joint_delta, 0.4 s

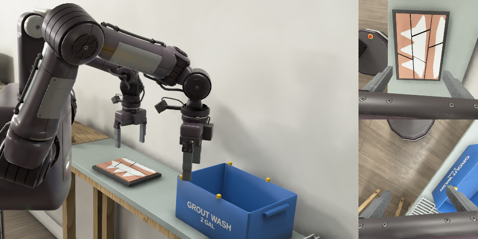R joints 161 14 -140 105 -48 58 -169, 449 -105 271, 0 0 -100, 31 95 0, 110. L joints 26 126 -32 122 -71 27 55, 299 477 137, 0 0 -100, 80 60 0, 100. Torso joints 649. Base. Camera 290 -1174 695, 11 96 -27, 99 -10 5

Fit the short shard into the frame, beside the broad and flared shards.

R499499499498500500499500 L559612464452452606360510 B500500500
